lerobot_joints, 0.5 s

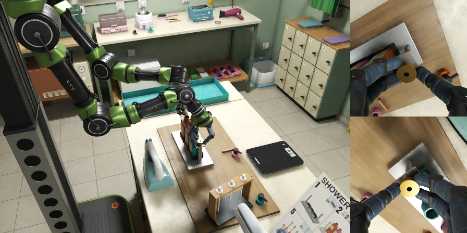R joints 1 10 94 -21 -70 -147, 583 -265 170, -1 1 -100, -84 54 1, 16, tips 0 -18 145, 12 16 146, -12 15 147. L joints -33 28 67 -40 -95 -92, 582 -23 167, -1 -1 -100, 52 85 -1, 17, tips 0 17 145, 12 -17 146, -12 -17 146. Torso joints 833. Base. Camera 237 -1160 1006, 21 78 -59, 96 -28 -3
{"right_j1.pos": 0.9, "right_j2.pos": 9.8, "right_j3.pos": 93.7, "right_j4.pos": -21.0, "right_j5.pos": -69.8, "right_j6.pos": -146.7, "right_grip.pos": 13, "right_thumb_x.pos": 0.0, "right_thumb_y.pos": -17.9, "right_thumb_z.pos": 145.1, "right_index_x.pos": 11.5, "right_index_y.pos": 16.0, "right_index_z.pos": 146.0, "right_middle_x.pos": -11.5, "right_middle_y.pos": 15.1, "right_middle_z.pos": 146.6, "left_j1.pos": -33.1, "left_j2.pos": 27.9, "left_j3.pos": 66.9, "left_j4.pos": -39.7, "left_j5.pos": -94.7, "left_j6.pos": -91.8, "left_grip.pos": 13, "left_thumb_x.pos": 0.0, "left_thumb_y.pos": 16.5, "left_thumb_z.pos": 144.6, "left_index_x.pos": 11.5, "left_index_y.pos": -17.4, "left_index_z.pos": 146.1, "left_middle_x.pos": -11.5, "left_middle_y.pos": -17.2, "left_middle_z.pos": 146.1, "t1.pos": 832.9, "forward.pos": 0.0, "left.pos": 0.0, "turn_left.pos": 0.0}

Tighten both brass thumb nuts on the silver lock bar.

{"right_j1.pos": 0.8, "right_j2.pos": 9.9, "right_j3.pos": 93.7, "right_j4.pos": -21.0, "right_j5.pos": -69.9, "right_j6.pos": -146.6, "right_grip.pos": 19, "right_thumb_x.pos": 0.0, "right_thumb_y.pos": -22.7, "right_thumb_z.pos": 145.4, "right_index_x.pos": 11.5, "right_index_y.pos": 20.8, "right_index_z.pos": 146.3, "right_middle_x.pos": -11.5, "right_middle_y.pos": 19.6, "right_middle_z.pos": 146.6, "left_j1.pos": -33.2, "left_j2.pos": 28.0, "left_j3.pos": 66.9, "left_j4.pos": -39.7, "left_j5.pos": -94.8, "left_j6.pos": -91.7, "left_grip.pos": 20, "left_thumb_x.pos": 0.0, "left_thumb_y.pos": 21.2, "left_thumb_z.pos": 145.1, "left_index_x.pos": 11.5, "left_index_y.pos": -22.0, "left_index_z.pos": 146.2, "left_middle_x.pos": -11.5, "left_middle_y.pos": -21.4, "left_middle_z.pos": 146.2, "t1.pos": 833.0, "forward.pos": 0.1, "left.pos": 0.0, "turn_left.pos": 0.0}
